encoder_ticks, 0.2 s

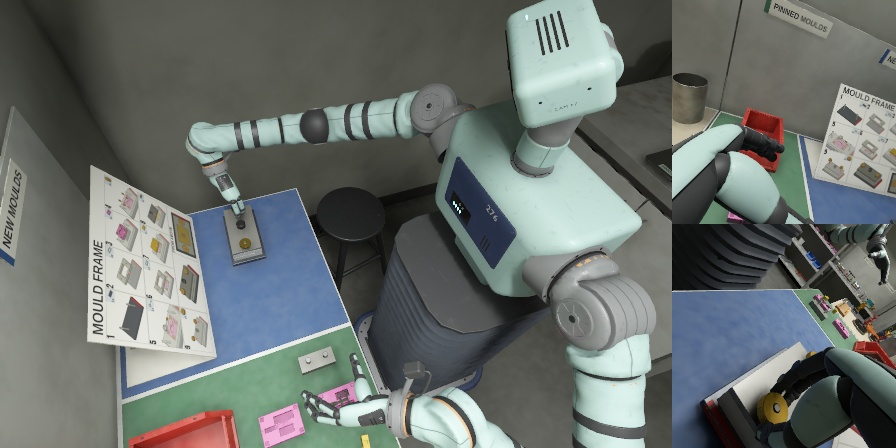R joints 52 46 -21 44 131 -125 -62, 524 -376 865, 0 0 -100, -22 98 0, 24, tips 13 18 105, 20 56 105, 5 54 106. L joints 13 54 -9 136 64 -62 113, 440 166 1028, 21 -87 -44, -94 -30 15, 81, tips 13 10 103, 18 -89 104, 3 -89 105. Torso joints 265. Base. Camera 512 308 1682, -23 -54 -81, -94 34 4
2635,2576,1811,2550,3540,628,1338,24,13,18,105,20,56,105,5,54,106,2197,2660,1948,3595,2778,1346,3333,81,13,10,103,18,-89,104,3,-89,105,265,0,0,2048

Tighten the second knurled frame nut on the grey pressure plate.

2509,2625,1869,2742,3442,858,1509,9,13,20,105,19,54,105,5,51,105,2197,2660,1948,3595,2777,1347,3332,81,13,10,103,18,-89,104,3,-89,105,266,0,0,2048
